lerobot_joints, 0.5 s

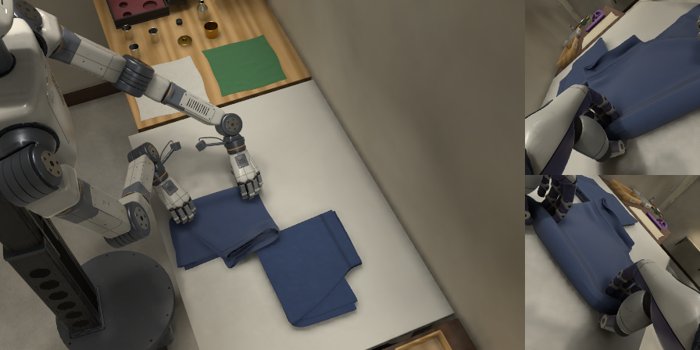R joints 21 -1 -85 66 -8 -106 139, 345 -21 20, 8 -14 -99, 48 -86 16, 31, tips 15 21 125, 21 66 126, 4 67 126, -12 65 122, -28 67 109. L joints 41 4 -64 28 108 -45 -98, 537 -4 20, 2 -17 -99, -12 98 -17, 31, tips 15 -19 125, 21 -66 126, 4 -65 125, -12 -64 122, -28 -66 109. Torso joints 936. Base. Camera 335 -955 1559, 15 54 -83, 96 -29 -1
{"right_j1.pos": 21.3, "right_j2.pos": -1.4, "right_j3.pos": -85.4, "right_j4.pos": 65.5, "right_j5.pos": -7.5, "right_j6.pos": -105.7, "right_j7.pos": 139.3, "right_grip.pos": 32, "right_thumb_x.pos": 14.8, "right_thumb_y.pos": 20.9, "right_thumb_z.pos": 124.7, "right_index_x.pos": 21.2, "right_index_y.pos": 66.1, "right_index_z.pos": 126.1, "right_middle_x.pos": 4.3, "right_middle_y.pos": 67.4, "right_middle_z.pos": 125.9, "right_ring_x.pos": -12.5, "right_ring_y.pos": 65.1, "right_ring_z.pos": 121.6, "right_little_x.pos": -27.7, "right_little_y.pos": 66.6, "right_little_z.pos": 109.2, "left_j1.pos": 40.7, "left_j2.pos": 4.0, "left_j3.pos": -64.4, "left_j4.pos": 27.9, "left_j5.pos": 107.7, "left_j6.pos": -45.0, "left_j7.pos": -97.8, "left_grip.pos": 33, "left_thumb_x.pos": 15.0, "left_thumb_y.pos": -19.5, "left_thumb_z.pos": 124.8, "left_index_x.pos": 21.1, "left_index_y.pos": -66.3, "left_index_z.pos": 126.2, "left_middle_x.pos": 3.7, "left_middle_y.pos": -65.4, "left_middle_z.pos": 125.5, "left_ring_x.pos": -12.3, "left_ring_y.pos": -63.8, "left_ring_z.pos": 121.8, "left_little_x.pos": -27.9, "left_little_y.pos": -66.2, "left_little_z.pos": 109.3, "t1.pos": 936.0, "forward.pos": 0.0, "left.pos": 0.0, "turn_left.pos": 0.0}

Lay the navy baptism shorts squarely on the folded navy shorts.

{"right_j1.pos": 21.4, "right_j2.pos": -2.2, "right_j3.pos": -85.8, "right_j4.pos": 63.5, "right_j5.pos": -8.2, "right_j6.pos": -106.3, "right_j7.pos": 139.5, "right_grip.pos": 5, "right_thumb_x.pos": 15.2, "right_thumb_y.pos": 29.4, "right_thumb_z.pos": 124.4, "right_index_x.pos": 21.3, "right_index_y.pos": 55.5, "right_index_z.pos": 125.1, "right_middle_x.pos": 4.3, "right_middle_y.pos": 57.7, "right_middle_z.pos": 124.7, "right_ring_x.pos": -12.5, "right_ring_y.pos": 55.5, "right_ring_z.pos": 121.7, "right_little_x.pos": -27.8, "right_little_y.pos": 56.7, "right_little_z.pos": 109.2, "left_j1.pos": 41.0, "left_j2.pos": 1.7, "left_j3.pos": -62.0, "left_j4.pos": 22.8, "left_j5.pos": 109.8, "left_j6.pos": -46.7, "left_j7.pos": -102.8, "left_grip.pos": 11, "left_thumb_x.pos": 15.1, "left_thumb_y.pos": -22.9, "left_thumb_z.pos": 124.1, "left_index_x.pos": 21.2, "left_index_y.pos": -57.7, "left_index_z.pos": 125.8, "left_middle_x.pos": 3.7, "left_middle_y.pos": -54.7, "left_middle_z.pos": 125.1, "left_ring_x.pos": -12.3, "left_ring_y.pos": -53.2, "left_ring_z.pos": 121.5, "left_little_x.pos": -27.5, "left_little_y.pos": -54.5, "left_little_z.pos": 109.4, "t1.pos": 935.5, "forward.pos": 0.0, "left.pos": 0.0, "turn_left.pos": 0.0}
